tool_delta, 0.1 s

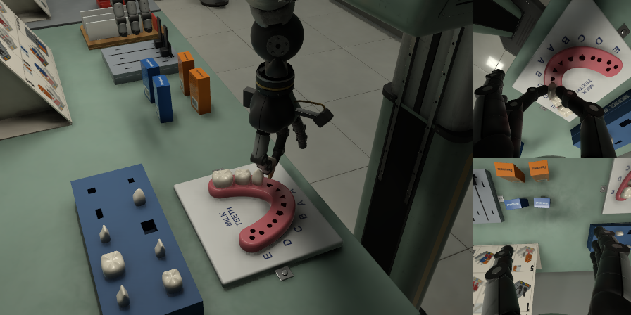R -213 329 876, 0 100 0, 43 0 -90, 126, tips 0 -75 145, 23 74 147, 0 74 147, -23 74 147. L 62 509 645, 1 100 0, -52 1 -85, 9, tips 0 14 144, 23 -81 144, 0 -12 146, -23 -84 143. Base. Camera 599, 0 61 79, 100 0 0

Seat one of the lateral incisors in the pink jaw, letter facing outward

R500500500i500500500 L500501505500500500491t500492497i500500500m500514494r500500500 B500500500
